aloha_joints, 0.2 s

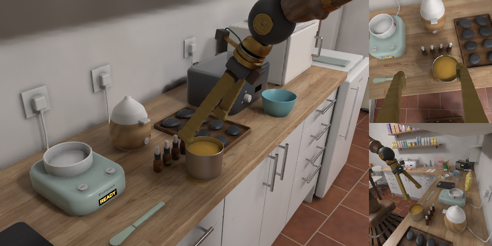R joints -3 2 121 1 29 2, 731 36 189, 47 3 -88, 2 -100 -2, 140. Camera 284 703 611, 54 -70 -46, -79 -61 0
[-0.048, 0.041, 2.114, 0.010, 0.499, 0.030, 1.00]

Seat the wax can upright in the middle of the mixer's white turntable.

[-0.005, 0.072, 2.159, -0.019, 0.396, 0.031, 1.00]
